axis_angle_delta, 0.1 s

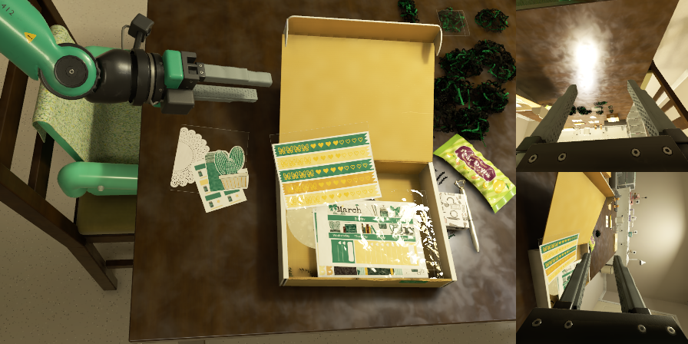R 385 -246 990, 94 15 -32, 34 -12 93, 36. L 229 199 979, 54 0 -84, 0 100 0, 80. Camera 312 -646 1514, 12 45 -88, 99 -7 10

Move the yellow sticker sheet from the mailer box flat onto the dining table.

right position: 0.0 0.2 0.1; rotation: 0.89 -0.02 0.46 3.4
left position: 0.0 0.0 0.1
